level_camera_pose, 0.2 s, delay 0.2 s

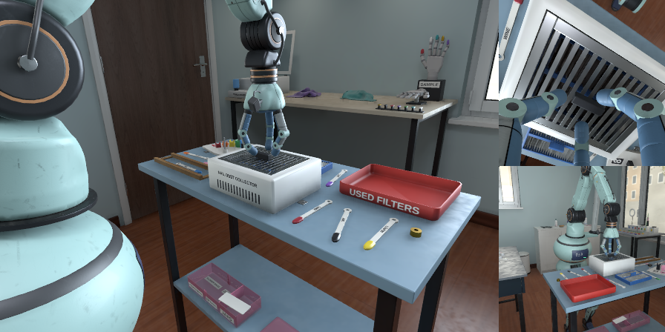R 30 202 695, 0 100 -1, -70 0 72, 41, tips 0 -28 147, 24 14 147, -26 15 147. Base. Camera 311, -1 33 94, 100 4 0
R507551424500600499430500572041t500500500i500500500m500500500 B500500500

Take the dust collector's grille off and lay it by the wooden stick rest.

R507554424500600499430501572025t500508500i492495500m508495500
